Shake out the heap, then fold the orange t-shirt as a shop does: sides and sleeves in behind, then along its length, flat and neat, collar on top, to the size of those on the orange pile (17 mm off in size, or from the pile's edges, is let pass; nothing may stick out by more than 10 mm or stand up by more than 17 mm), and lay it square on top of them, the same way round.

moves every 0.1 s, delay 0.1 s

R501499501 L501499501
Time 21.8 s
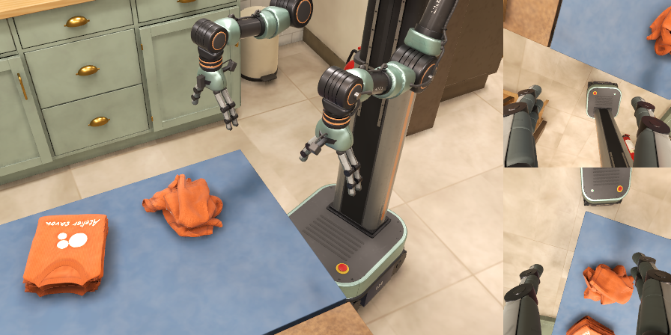C543 R476740559500600500572500431126t500425646i512574647m488574647e531693617 L547726485500600500428500569126t500575645i512426647m488426647e600691540

B503502496
B512508487
B524516475
B536523462
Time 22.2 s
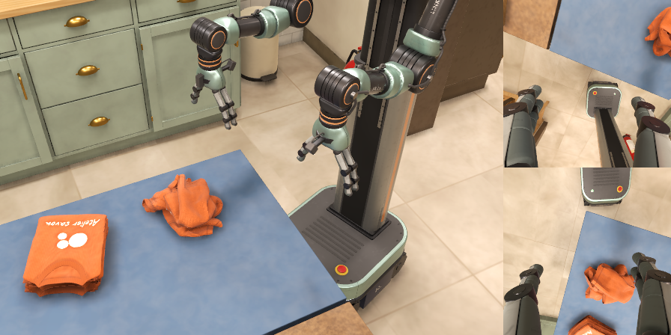C543 R474740559500600499570500429126t500425646i512574647m488574647e530693613 L542725483500600500430500572126t500575645i512426647m488426647e596691534

B545528452
B552532445
B555534442
B556534441
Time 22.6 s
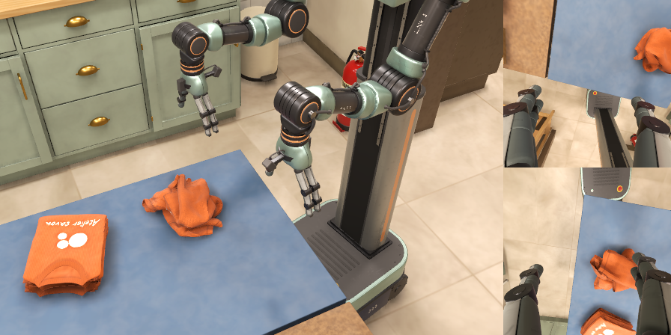C543 R461740552500600500558500419126t500425646i512574647m488574647e525693599 L517726466500600500442500581126t500575645i512426647m488426647e578691511

B551531445
B546528450
B537523460
B527517470
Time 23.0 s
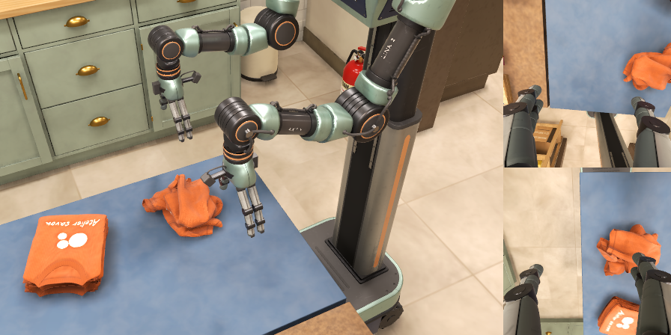C543 R448740550500600500546500411126t500425646i512574647m488574647e518693587 L491726456500600500454500589126t500575645i512426647m488426647e559691492

B514509484
hold
hold
hold
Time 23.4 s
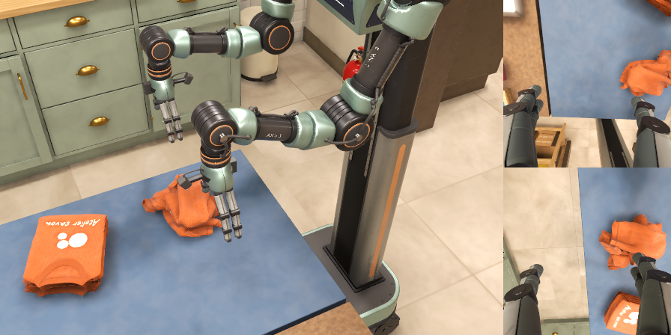C543 R446740550500600500543500410126t500425646i512574647m488574647e517693585 L486726456500600500457500590126t500575645i512426647m488426647e555691489

hold
hold
hold
hold
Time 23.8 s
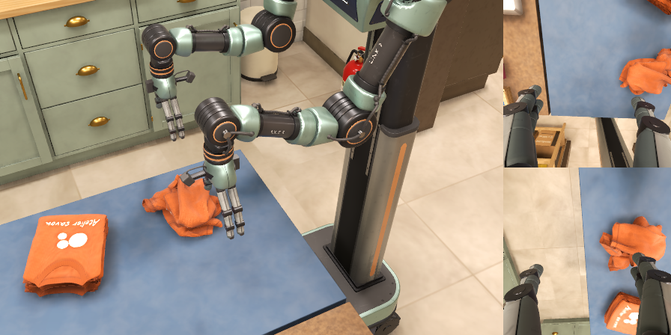C543 R446740550500600500544500410126t500425646i512574647m488574647e517693585 L486726456500600500457500590126t500575645i512426647m488426647e554691489

hold
hold
hold
Rt500504500i500496500m500496500 L500500504500504501500t500496500i500504500m500504500
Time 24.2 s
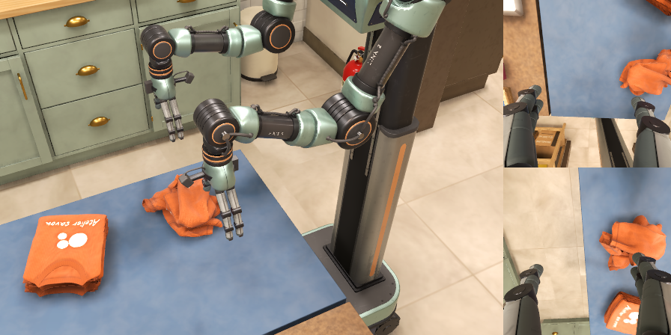C543 R446740550500600500544500410126t500425646i512574647m488574647e517693585 L486725456500600500457500590126t500575645i512426647m488426647e555691489

Rt500512500i500488500m500488500 L499501505500507501500t500488500i500512500m500512500
L499501505t500488500i500512500m500512500
Rt500510499i500490499m500490499 Lt500490500i500511500m500511500
Rt500507499i500490499m500490499 Lt500493500i500511500m500511500
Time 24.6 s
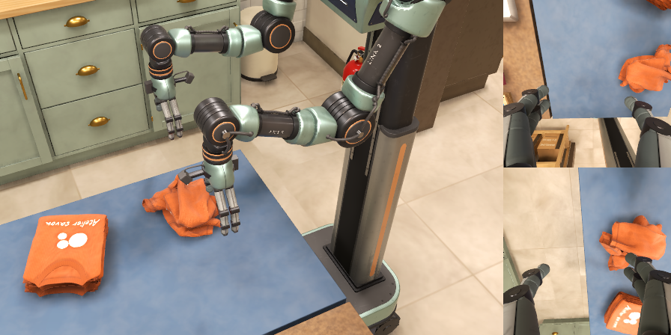C543 R446740550500600500544500410107t500437646i512561647m488561647e517693585 L485726457499600500462500593106t500562646i512439647m488439647e554691490

Rt500506500i500489500m500489500 Lt500494500i500511500m500511500
Rt500506500i500488500m500488500 Lt500495500i500511500m500511500
Rt500506500i500489500m500489500 Lt500494500i500511500m500511500
Rt500508500i500495500m500495500 L502499500t500493500i500511500m500511500
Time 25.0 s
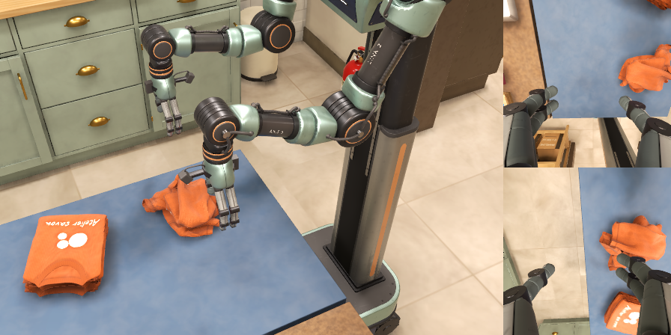C543 R446740550500600500544500410085t500445645i512547646m488547646e517693585 L486726457499600500462500593086t500555646i512452647m488452647e555691490

R501498501t500508500i500496500m500496500 L502498500t500492500i500511500m500511500
Rt500509500 Lt500491500i500512500m500512500
Rt500504500i500493500m500493500 Lt500491500i500510500m500510500
Rt500499500i500499500m500499500 Lt500491500i500505500m500505500
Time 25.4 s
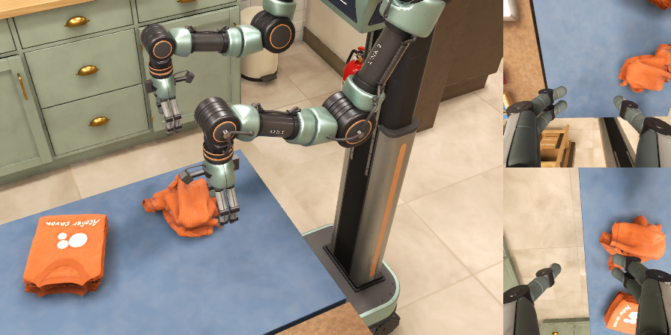C543 R446740550500600500544500410072t500454645i512543647m488543647e517693585 L486726457499600500462500593062t500545646i512466647m488466647e555691490

Rt500498500i500499500m500499500 Lt500491500i500503500m500503500
Rt500511499i500493499m500493499
Rt500503500i500501500m500501500 Lt500493499i500508499m500508499
Lt500499500i500501500m500501500
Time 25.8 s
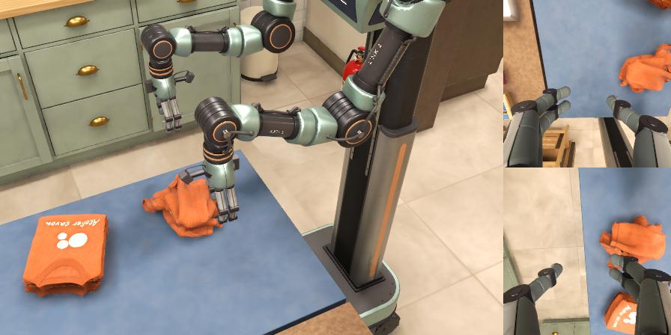C543 R446740550500600500544500410063t500459645i512539646m488539646e517693585 L486726457499600500462500593050t500536646i512469647m488469647e555691490

L501499501t500495499i500503499m500503499
Lt500497500i500497500m500497500
R501501500 L501501501i500498500m500498500
R501507500e499507500 L501507501e499507499
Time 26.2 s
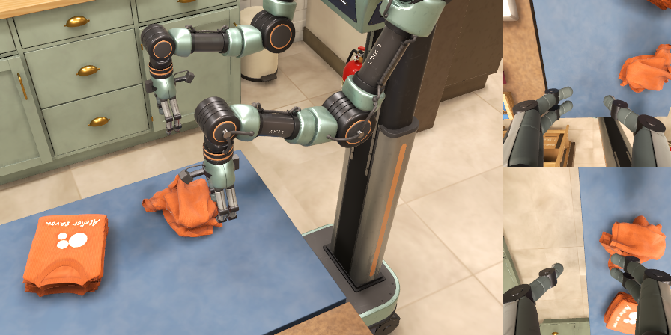C543 R446740550500600500544500410069t500456646i512542646m488542646e517693585 L486726457499600500462500593045t500532645i512470646m488470646e555691490

R501514501e499515500 L501514501e498515499
R501521501e499522500 L501521501e499521499
R500525501e499522500 L501525500e500522499
R501526500e499522500 L501526500e500522499
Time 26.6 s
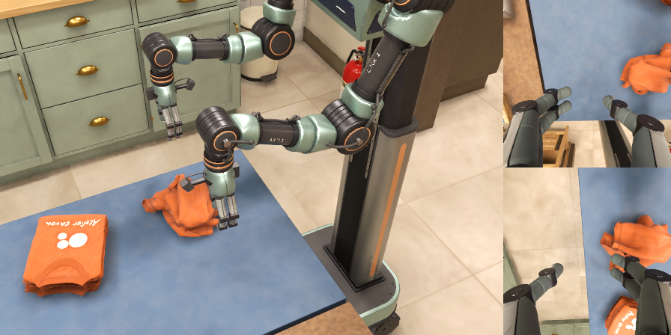C543 R446748550500600500544500410070t500456646i512542646m488542646e517700585 L486734457499600500462500593045t500532646i512469647m488469647e555699490

R501523501e499522500 L501523500e499522499
R501521500e499521500 L501520501e499521499
R501521501e499521500 L501520501e499521499
R501520501e499521500 L501520501e499521499
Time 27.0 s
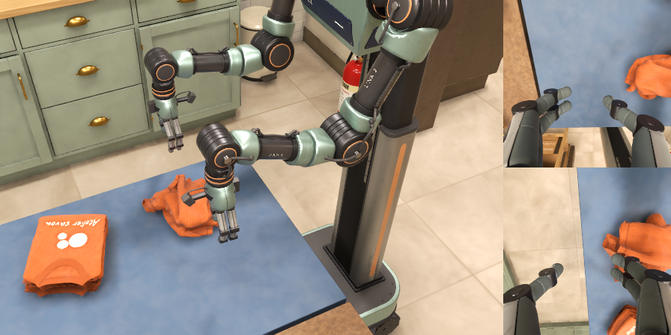C543 R446758550500600500544500410070t500456646i512542646m488542646e517709585 L486744457499600500462500593045t500532646i512469647m488469647e555708490

R501520501e499521500 L500520500e498521499
R501519500e499521499 L500519500e498521499
R501520500e499522499 L501520501e499521499
R501519500e498521499 L501519501e499521499
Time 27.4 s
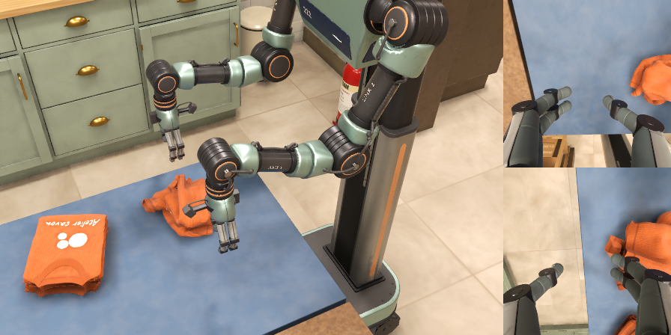C543 R446767550500600500544500410070t500456646i512542646m488542646e517718585 L486753457499600500462500593045t500532646i512469647m488469647e555717490

R501515501e498521499 L501515501e498520499
R500507501e498513499 L501507500e497513498
hold
L501499501
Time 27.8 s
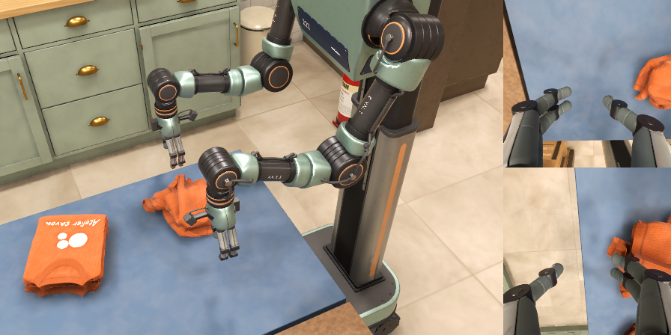C543 R446771550500600500544500410070t500456646i512542646m488542646e517724585 L486757457499600500462500593045t500532646i512469647m488469647e555723490

hold
hold
hold
Lt500504501i500496501m500496501
R501499500 Lt500516503i500484503m500484503
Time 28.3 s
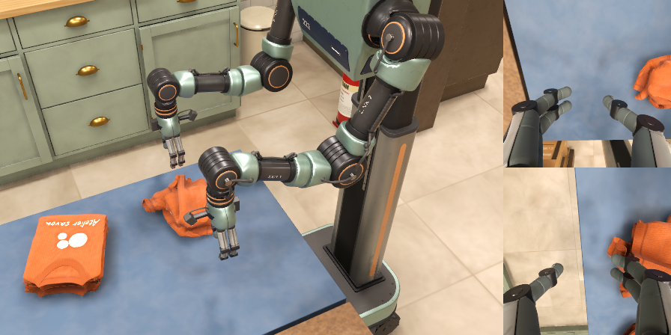C543 R446771550500600500544500410070t500456646i512542646m488542646e517724585 L486757457499600500462500593047t500533646i512469647m488469647e555723490

Lt500531503i500474503m500474503
Lt500535500i500465500m500465500
Li500475498m500475498
Lt500515496i500482496m500482496
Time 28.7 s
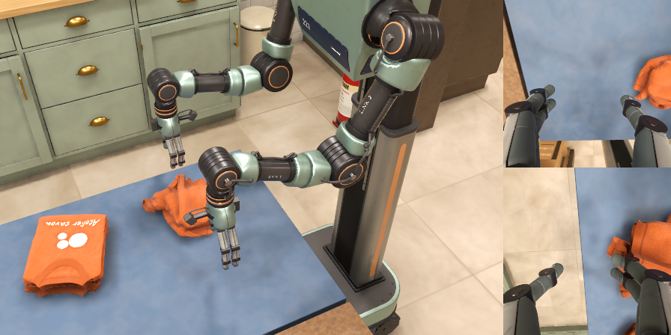C543 R446771550500600500544500410070t500456646i512542646m488542646e517724585 L486757457499600500462500593117t500568648i512434649m488434649e555723490

Lt500508497
hold
Lt500501500
Li500499500m500499500 B498496504
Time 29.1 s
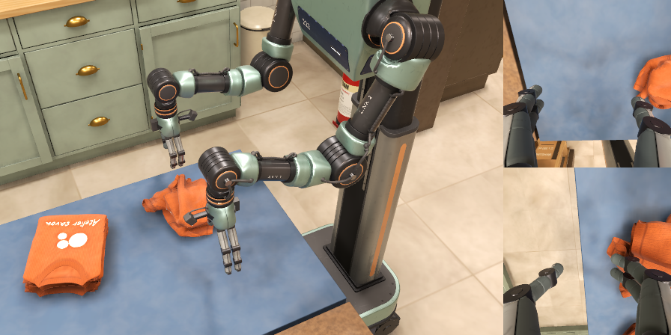C543 R446771550500600500544500410070t500456646i512542646m488542646e517724585 L486757457499600500462500593126t500576645i512426646m488426646e555723490

B495487513
B490475525
B485464536
B481453547
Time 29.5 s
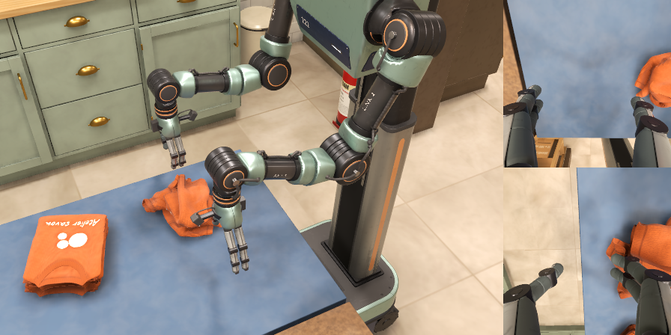C543 R446771550500600501549500413070t500456646i512542646m488542646e515724591 L492758460499600501456499590126t500575646i512426646m488426646e559723499

B479446554
B477440560
B476437562
B477437562
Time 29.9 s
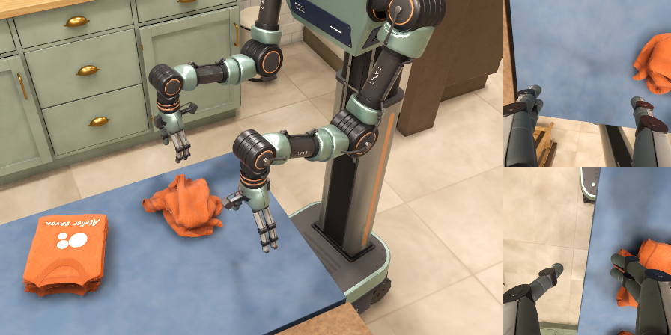C543 R447771557500600500563500422070t500456646i512542646m488542646e508724606 L507757475499600500442500582126t500575646i512426646m488426646e566723523

B478439561
B479444557
B482453548
B485461539
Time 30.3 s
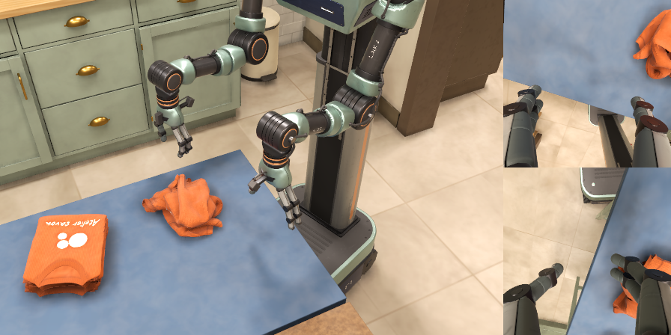C543 R446771561500600500575500434070t500456646i512542646m488542646e498724620 L518757491499600500430500571126t500575646i512426646m488426646e570723547

B489473528
B493485516
R502499499
hold
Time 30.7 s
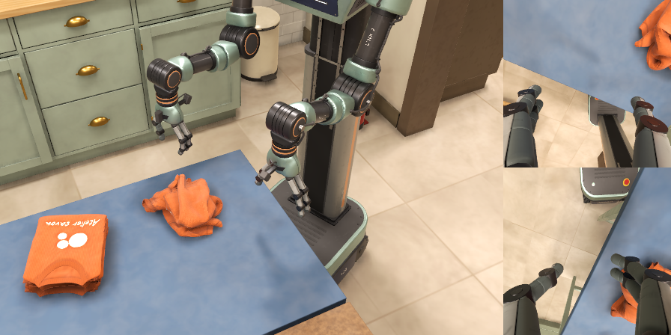C543 R446771562500600500578500438070t500456646i512542646m488542646e494724624 L522757496499600500426500567126t500575646i512426646m488426646e570723555

hold
hold
hold
L500498503
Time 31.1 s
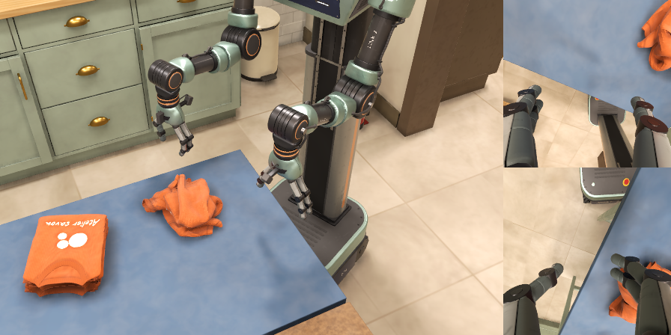C543 R446771562500600500578500438070t500456646i512542646m488542646e495724624 L522757495499600500426500567126t500575646i512426646m488426646e570723555

hold
hold
hold
R499499499500501500500 L498498500500504501500t500493499i500508500m500508500
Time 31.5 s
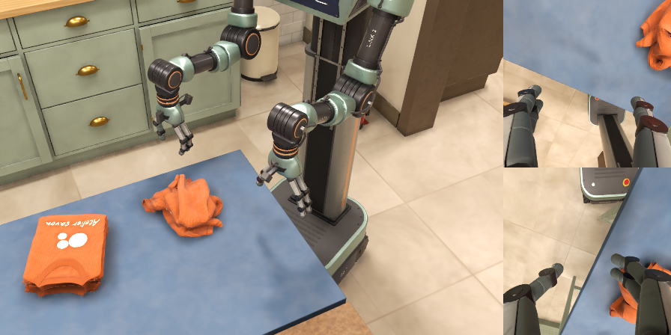C543 R446771562500600500578500438070t500456646i512542646m488542646e495724624 L522757496499600500426500567126t500575646i512426646m488426646e570723555

R497499498 L494497501500508501500t500488499i500512500m500512500
R495498495499502500500 L490496501500512501500i500511500m500511500
R494497493499503500500 L488495501499516502500t500491500i500511500m500511500
R494497491499504500500 L486494500499518502500t500493500i500511500m500511500
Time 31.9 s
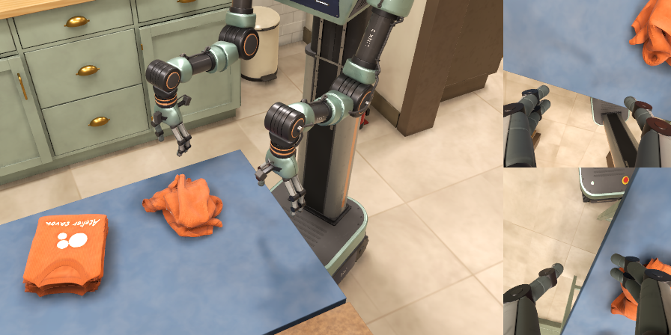C543 R444771560500600500576500435070t500456646i512542646m488542646e492723623 L519756496497600500438499578106t500562645i512439647m488439647e567722555

R494497491499504500500 L486495500500518502500t500494500i500511500m500511500
R494496490499504500500 L486495500500518502500t500494500i500511500m500511500
R495496490499504500500 L487495500500518502500t500493500i500511500m500511500
R495495490499504500500 L487494500499518502500t500493500i500511500m500511500
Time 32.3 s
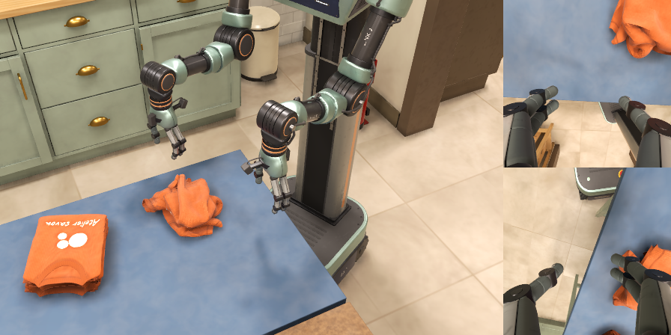C543 R441770556500600499572499431070t500456646i512542646m488542646e489722619 L513754495495600501460497592084t500554646i512453647m488453647e563720554

R495495490499503499500 L487495500499517503500t500492500i500512500m500512500
R495494489499503499500 L487494500500517503500t500491500i500512500m500512500
R495494489499504500500 L486494500500518502500t500491500i500505500m500505500
R495493489499504500500 L487495500500518502500t500491500i500505500m500505500
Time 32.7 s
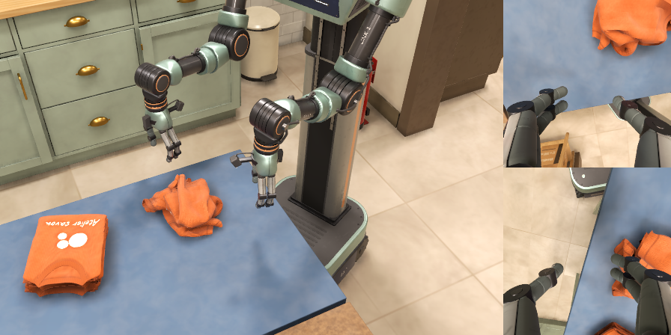C543 R439768550501600497568497427070t500456646i512542646m488542646e486720616 L506752495492600502488497599060t500543646i512466647m488466647e560718552

R495493489500504500500 L487495500499518502500t500490500i500503500m500503500
R495493488500504500500 L487495500499518502500t500498499i500504499m500504499
R495493488499504500500 L486494500499518502500t500488498i500512498m500512498
R496492488498504500500 L487495500500517502500t500498500i500501500m500501500
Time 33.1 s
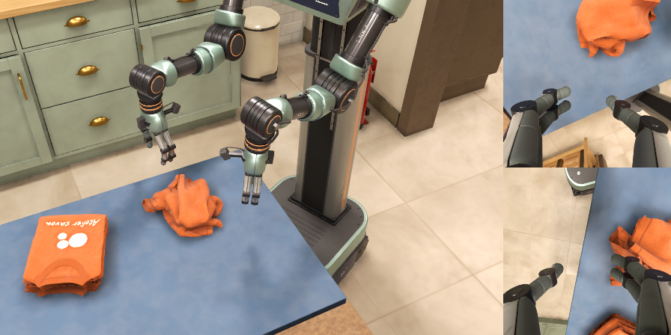C543 R437765546501600497564497424070t500456646i512542646m488542646e483717612 L501751494490599503511498599048t500536645i512471646m488471646e556716551

R496491487498504500500 L487495500500518502500t500488498i500507499m500507499
R497490486498504499500 L486495500500518503500t500500501i500495501m500495501
R497489485498504499500 L486494500500518503500
R497487484498504500500 L486494499500518502500
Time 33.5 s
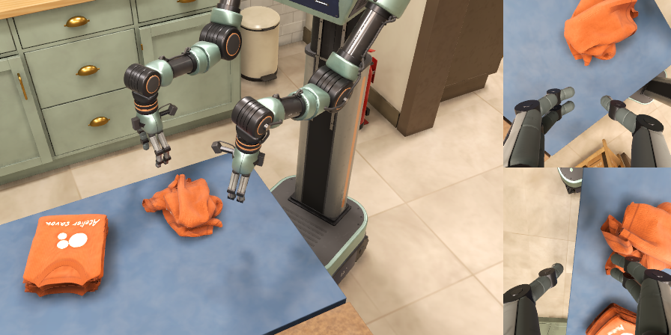C543 R435762540502600494560494420070t500456646i512542646m488542646e480714608 L495749494488599506536498593042t500530645i512471647m488471647e552713548

R498486484498504500500 L487495499499518502500
R499484483498504500500 L487495500499517502500
R500483483498505500500 L487494500500517502500
R500482482498505500500 L487494500500518502500
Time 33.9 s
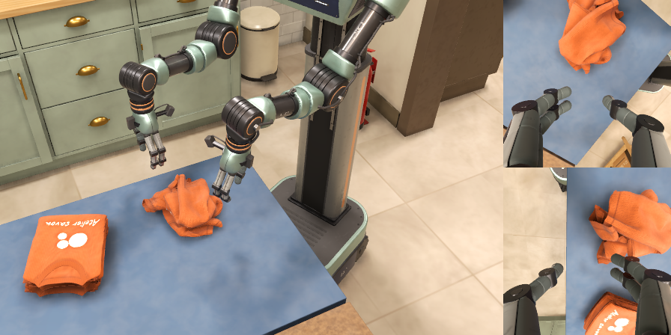C543 R434756532501600492555492417070t500456646i512542646m488542646e478709602 L489747494488599509558500581045t500532646i512469647m488469647e548709546

R500482482498504499500 L487495500500518503500
R500481481498504499500 L487495500499518503500
R500480480498504500500 L487494500499517502500
R501479479497504500500 L486494500499518502500
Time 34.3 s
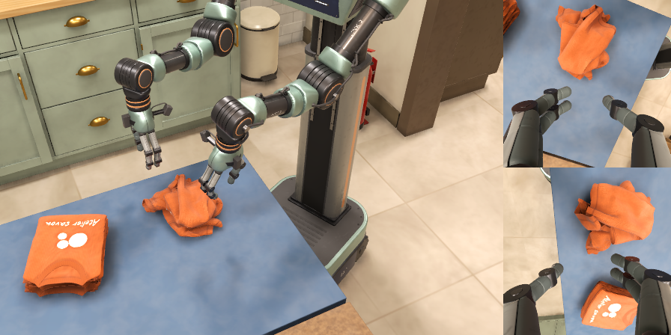C543 R434749524502599489549490414070t500456646i512542646m488542646e476703597 L483745493487598512577503564045t500532646i512469647m488469647e545705543

R501479480498504500500 L487494500500517502500
R501482484498504500500 L490495500500514502500
R501486489499503500500 L493496500500510501500
R501493495 L497498501500506501500
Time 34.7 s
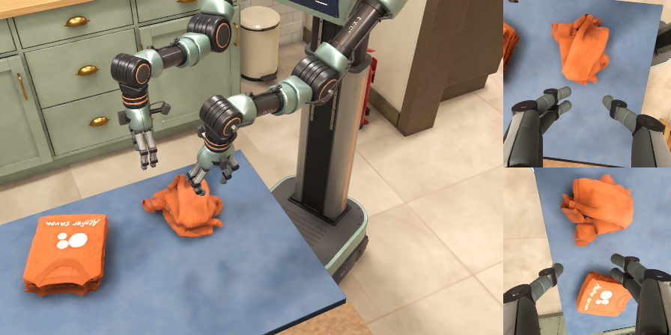C543 R434742516501599487545488411070t500456646i512542646m488542646e474697592 L478744493488598515588504547045t500532646i512469647m488469647e542700540

R501497499
R501499501499500500500
hold
L501499501
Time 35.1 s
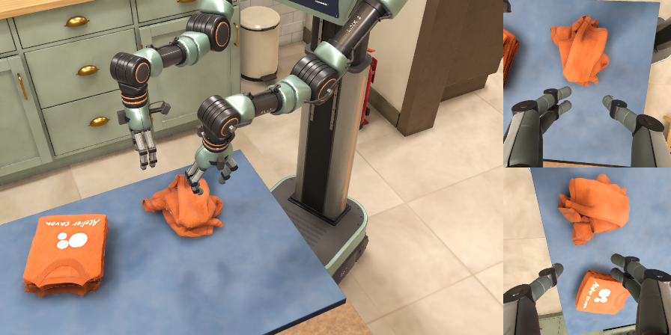C543 R434741516501599486544487411070t500456646i512542646m488542646e474697592 L478744493487598515589505545045t500532646i512469647m488469647e541700540

hold
R501503501e498501499 L501503501e499502498
R501509501e498508499 L501510501e499509498
R501517501e498515499 L501518501e499516499
R501524501e498519499 L501523501e499520499
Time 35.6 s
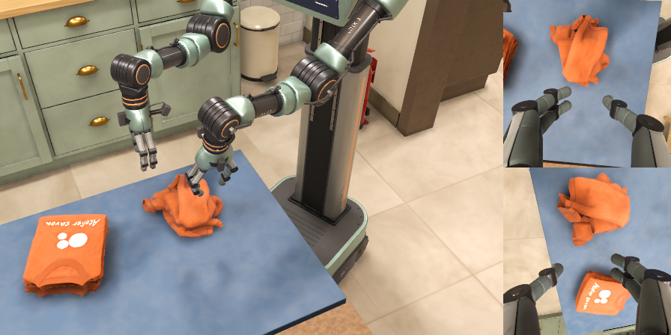C543 R434744516501599486544487411070t500456646i512542646m488542646e474701592 L478747493487598515589505545045t500532646i512469647m488469647e541704540

R500526501e498520499 L501525501e500521499
R500522502e498519499 L501522501e499520498
R501520502e498519499 L501521501e499519498
R502520501e498519499 L501520501e499519498
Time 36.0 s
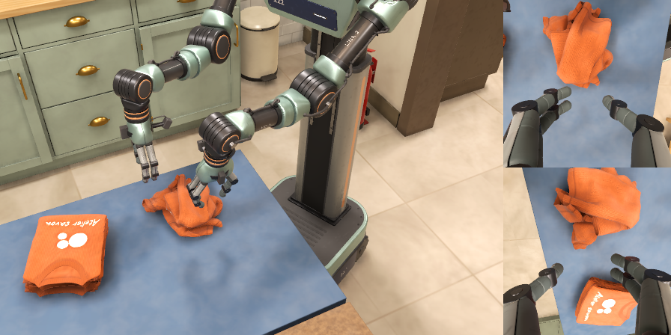C543 R434756516501599486544487411070t500456646i512542646m488542646e474710592 L478758493487598515589505545045t500532646i512469647m488469647e542713540

R501519501e498518498 L501519501e499519498
R501519501e498518498 L501518501e499519498
R501520501e498519499 L500519501e499519498
R501520501e498519499 L500520501e499519498
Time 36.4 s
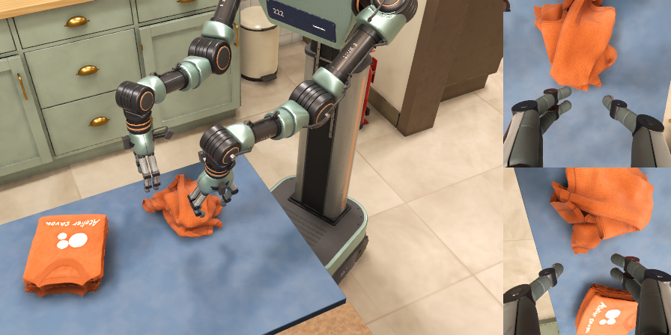C543 R434763516501599486544487411070t500456646i512542646m488542646e474719592 L478766493487598515589505545045t500532646i512469647m488469647e542722540

R501517501e498519498 L501518501e499519498
R501510501e498515498 L501511501e498516498
hold
hold
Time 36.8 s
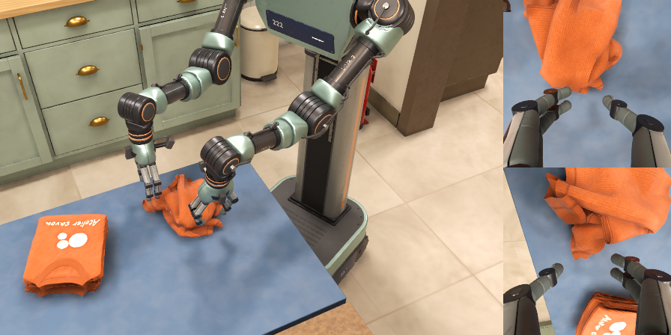C543 R434770516501599486544487411070t500456646i512542646m488542646e474726591 L478772493487598515589505545045t500532646i512469647m488469647e541729540

hold
hold
hold
R500504501501500500500 L501503501
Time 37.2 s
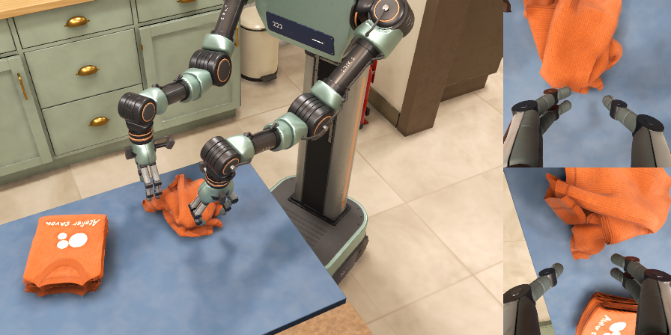C543 R434769516501599486544487411070t500456646i512542646m488542646e474725591 L478772493487598515589505545045t500532646i512469647m488469647e541728540

R500508501501500501500 L500506501499500499500
R500514501502500502500 L500511501499500498500
R501517501502500503500 L500514502499500498500
R500519501502500503500 L500516502499500498500
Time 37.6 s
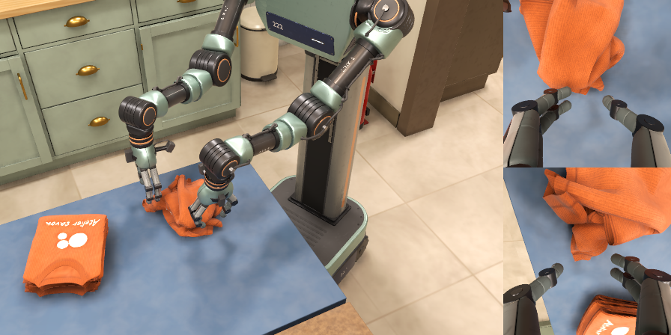C543 R434774516500599488545490411070t500456646i512542646m488542646e474725591 L478776493489598514589503545045t500532646i512469647m488469647e541728540

R500520501503500503500 L500517502499500498500
R500520501503501502500 L499516501499500498500
R501518500502501502500 L500515501499500498500
R501515501501500502500 L500513501499500498500
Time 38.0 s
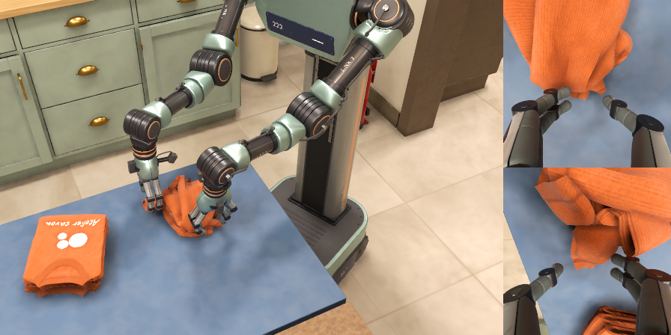C543 R433782516496600492544495410070t500456646i512542646m488542646e474724590 L477783493492599513589501545045t500532646i512469647m488469647e540728540

R501511501501500502500 L500509501
L500504502
L501502502
R500501501
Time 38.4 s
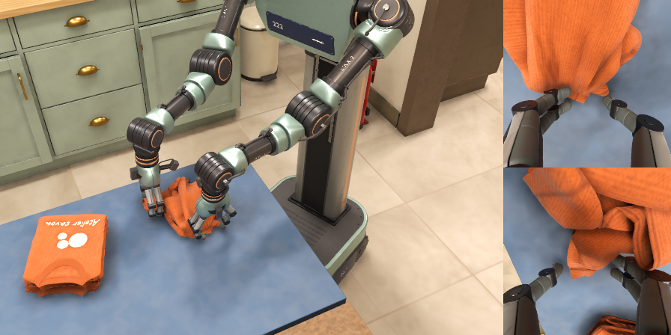C543 R434786516494600494544497410070t500456645i512543646m488542646e475724590 L477786493493599512589501545045t500532646i512470647m488469647e540727540

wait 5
Lm500499500
Li500498500
hold
hold
hold
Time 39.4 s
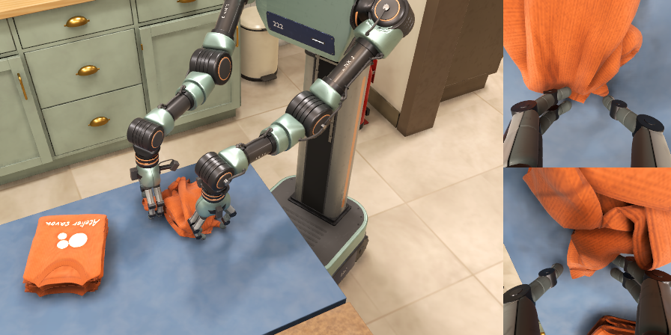C543 R433786516494600494544497410070t500456645i512543646m488542646e474723590 L477786493493599512589501545045t500532646i512469646m488469647e540727540

hold
Lm500499501
Li500498501
Lm500498501
Rt500502500i500498500m500498500 Lt500498500i500500501m500500501
Rt500505500i500495500m500495500 Lt500495500i500504500m500505500
Lt500495500i500505500
R501501501t500505500i500495500m500495500 Lt500495500i500505500m500505500
Rt500505500i500495500m500495500 Lt500495500i500505500m500505500
Rt500505500i500495500m500495500 Lt500495500i500505500m500505500
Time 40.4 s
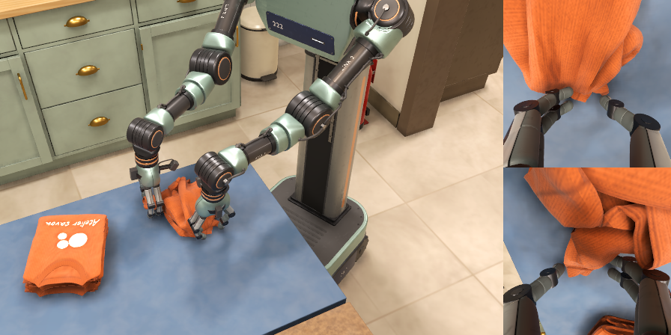C543 R433786516494600494544498410062t500458645i512538647m488537647e474723590 L477786493493599511589501545036t500526646i512473646m488473647e540727540

Rt500505500i500495500m500495500 Lt500495500i500505500m500505500
Rt500505500i500495500m500495500 Lt500495500i500505500m500505500
Rt500505500i500495500m500495500 Lt500495500i500505500m500505500
Rt500505500i500495500m500495500 Lt500495500i500505500m500505500
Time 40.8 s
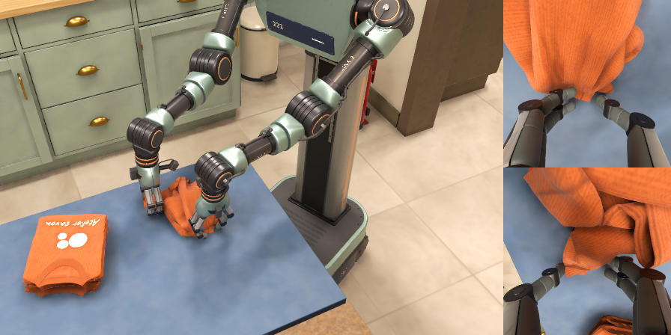C543 R433786516494600494544497410054t500462645i512533647m488532647e474723590 L477786493493599512589501545025t500520646i512478646m488477646e540727540

Rt500505500i500495500m500495500 Lt500495500i500505500m500505500
Rt500505500i500495500m500495500 Lt500495500i500505500m500505500
Rt500505500i500495500m500495500 Lt500495500i500504500m500505500
Rt500505500i500495500m500495500 Lt500495500i500504500m500505500
